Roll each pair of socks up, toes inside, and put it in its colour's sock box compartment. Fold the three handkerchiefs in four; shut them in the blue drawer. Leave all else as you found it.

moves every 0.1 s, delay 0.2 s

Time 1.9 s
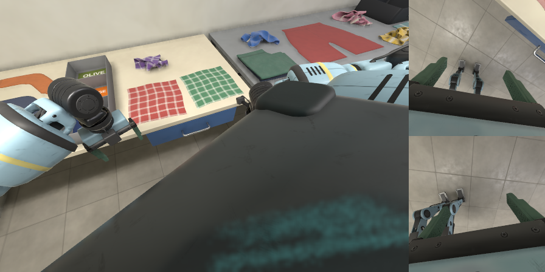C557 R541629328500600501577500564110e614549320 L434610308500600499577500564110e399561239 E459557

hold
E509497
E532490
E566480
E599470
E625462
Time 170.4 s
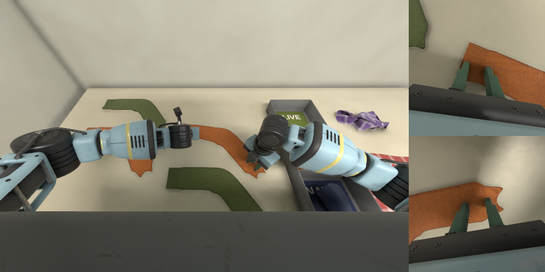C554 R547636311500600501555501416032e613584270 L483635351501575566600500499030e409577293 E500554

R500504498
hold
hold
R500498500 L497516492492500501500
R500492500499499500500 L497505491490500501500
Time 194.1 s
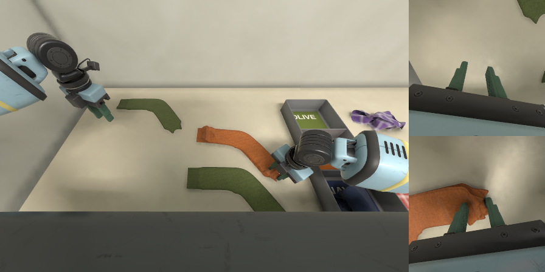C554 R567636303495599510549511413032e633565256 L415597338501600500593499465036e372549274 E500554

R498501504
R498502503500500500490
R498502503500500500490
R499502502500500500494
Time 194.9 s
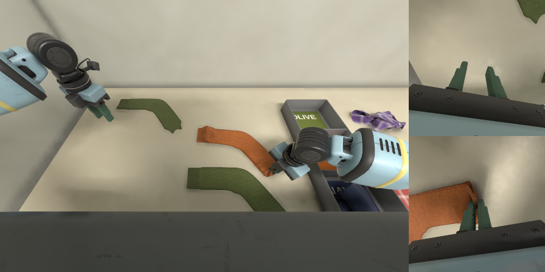C554 R566635306494599511549512413006e632565258 L415597338501600500593499465036e372549274 E500554

R500503500
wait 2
R500498500498501499500
R500495501496501498500
R499492502494502497500
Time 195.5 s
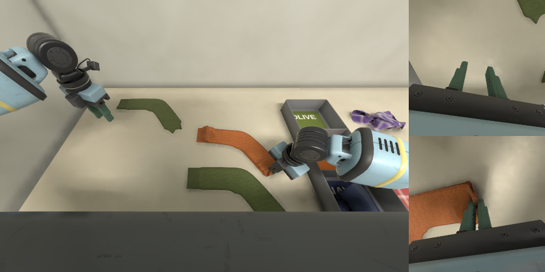C554 R566635306495599510548511413006e631565258 L415597338501600500593499465036e372549274 E500554

R498489504493503496500
R497488506492503495500
R496490507491503495500
R495492509490503495500
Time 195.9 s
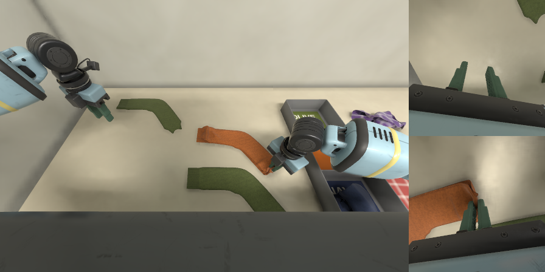C554 R565631307499600502546502411006e629565262 L415597338501600500593499465036e372549274 E500554

R494493510490502495500
R494495509492502496500
R496497507495501497500
R498499504497501499500
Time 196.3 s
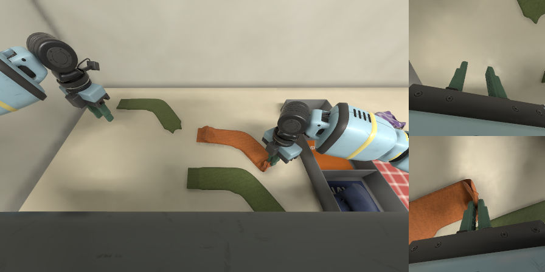C554 R563628311506599486541485410006e621566273 L415597338501600500593499465036e372549274 E500554

hold
R500500500500500500500
hold
hold
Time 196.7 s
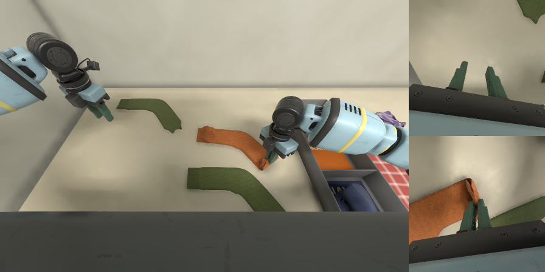C554 R562627313507598483540482410006e619566275 L415597338501600500593499465036e372549274 E500554

R500501503498500499500
R498502506495501497500
R496503509492501496500
R495505510490501495490
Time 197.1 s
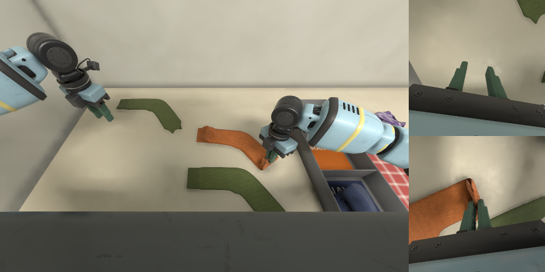C554 R562628314509598480540478411006e617566277 L415597338501600500593499465036e372549274 E500554

R496507510490501495500
R497509508491501495500
R498509506493501496500
R498507503495501498500
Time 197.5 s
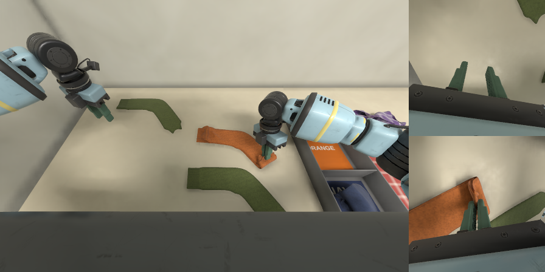C554 R560631318515593466536463414005e607568284 L415597338501600500593499465036e372549274 E500554

R499504501497501499500
hold
hold
hold
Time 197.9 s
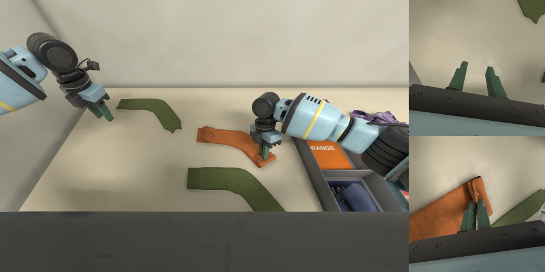C554 R560632319516591461534458416005e604569285 L415597338501600500593499465036e372549274 E500554

R499500502500500500510
R498499504500500500517
R498498505
R499498504
hold
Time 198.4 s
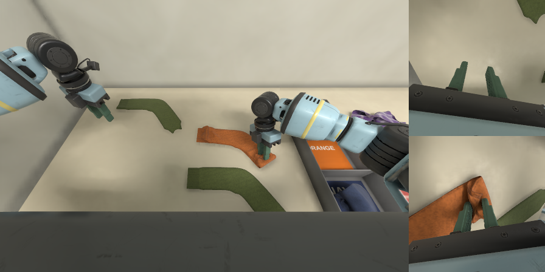C554 R559632320516591461534458416022e603569286 L415597338501600500593499465036e372549274 E500554

hold
hold
R497498505501500501503
R495496510503500502507
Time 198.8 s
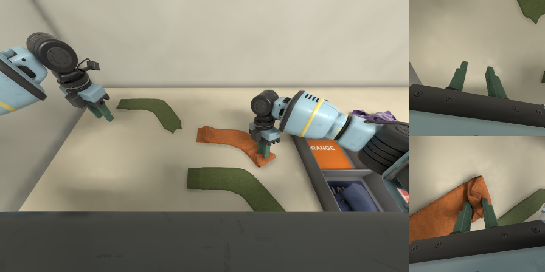C554 R559632320516591461534458416022e602569286 L415597338501600500593499465036e372549274 E500554

R495491510507500503500
R497488506510500504500e514490495
R500484500512500505500
R502482495513500506504
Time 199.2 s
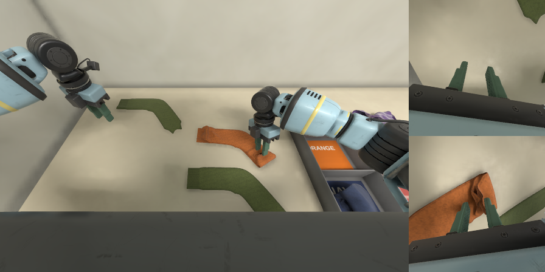C554 R557629324513594468536465413029e602568287 L415597338501600500593499465036e372549274 E500554

R504483492514500506500
R505485491514500506500
R505490489513499507500
R505494487512497507500
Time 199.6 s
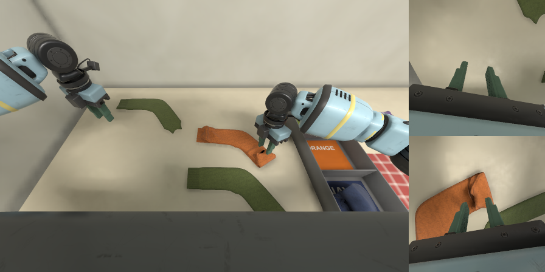C554 R559621321505599490538489408033e616563278 L415597338501600500593499465036e372549274 E500554

R506496485512496506500
R507497484512497506500
R507498485510497505500
R505499489507498503500
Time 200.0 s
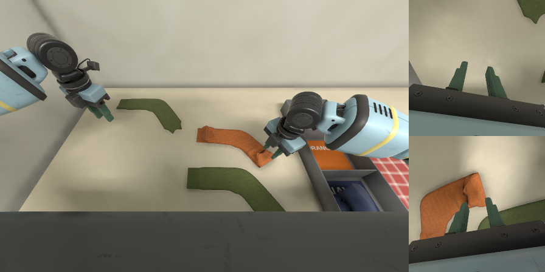C554 R561619316497600506542507410033e625562270 L415597338501600500593499465036e372549274 E500554

R502499494504499502500
hold
hold
hold
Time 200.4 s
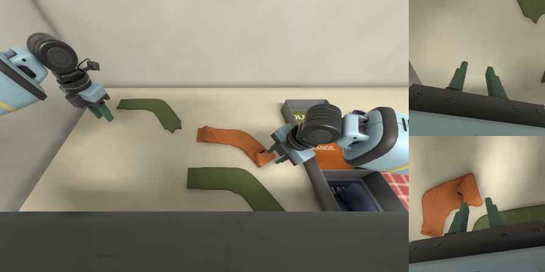C554 R562619312492598516544518412033e631561260 L415597338501600500593499465036e372549274 E500554

R499505503501499500500
R498510506503499501500
R497516507505498502500
R497520507505498503500
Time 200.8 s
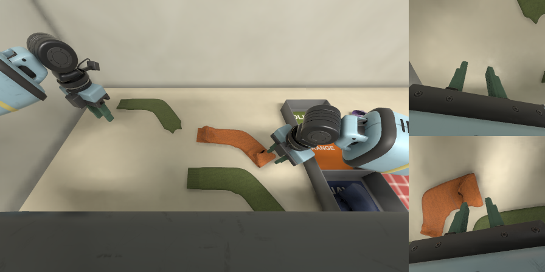C554 R562621313491598518545520413033e631562261 L415597338501600500593499465036e372549274 E500554

R499523504503498502500e500506497
R500523501502499501500e499505499
R500518500
R500514500
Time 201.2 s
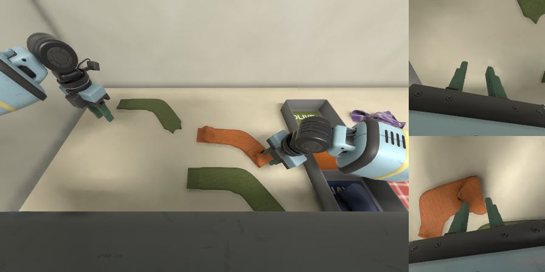C554 R561630315488597522546525415033e631565259 L415597338501600500593499465036e372549274 E500554

hold
R500503500
hold
hold
